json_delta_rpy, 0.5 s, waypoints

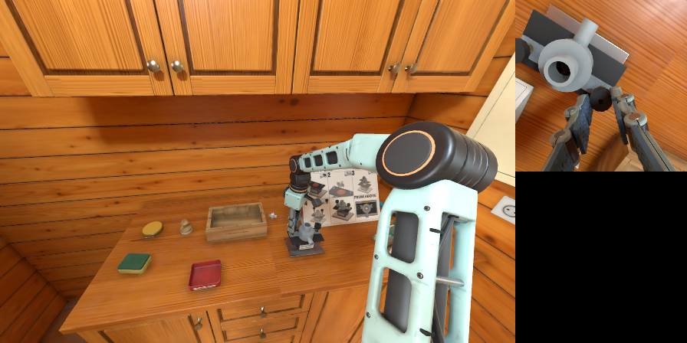R 536 22 128, 0 0 -100, -85 53 0, 26. Base. Camera 11 140 662, 88 5 -48, 6 -100 0

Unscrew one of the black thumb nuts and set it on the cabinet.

{"arm": {"position": {"x": -0.4, "y": -0.8, "z": 0.1}, "rotation": {"roll": -0.4, "pitch": -0.3, "yaw": 56.9}, "grip": 0.00}}
